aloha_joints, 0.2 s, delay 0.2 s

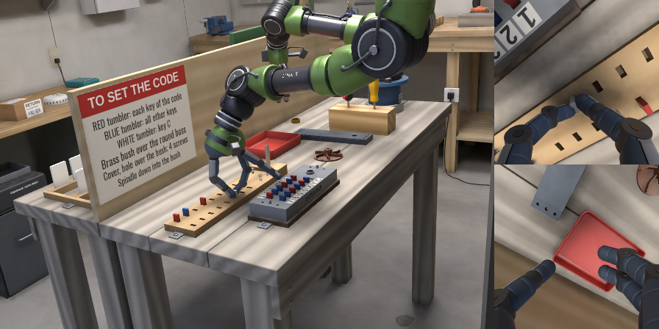R joints 14 -1 103 -34 -80 -122, 466 -380 150, 0 0 -100, -29 96 0, 45, tips 0 -31 145, 12 30 146, -12 30 146. L joints -28 10 71 -35 -65 -115, 510 56 36, -8 3 -100, 88 46 -6, 45, tips 0 7 145, 12 -103 128, -12 -7 144. Torso joints 776. Base. Camera 197 1098 490, 24 -91 -34, -97 -22 -10
[-0.488, 0.172, 1.239, -0.613, -1.134, -2.008, 0.36, 0.000, 0.007, 0.145, 0.012, -0.103, 0.128, -0.012, -0.007, 0.144, 0.247, -0.018, 1.793, -0.593, -1.400, -2.121, 0.35, 0.000, -0.031, 0.145, 0.012, 0.030, 0.146, -0.012, 0.030, 0.146, 0.776, 0.000, 0.000, 0.000]

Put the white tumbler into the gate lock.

[-0.495, 0.138, 1.396, -0.586, -1.239, -2.077, 0.24, 0.000, 0.002, 0.143, 0.012, -0.103, 0.128, -0.012, -0.001, 0.142, 0.247, -0.018, 1.794, -0.593, -1.400, -2.121, 0.36, 0.000, -0.032, 0.145, 0.012, 0.031, 0.146, -0.012, 0.031, 0.146, 0.776, 0.000, 0.000, 0.000]
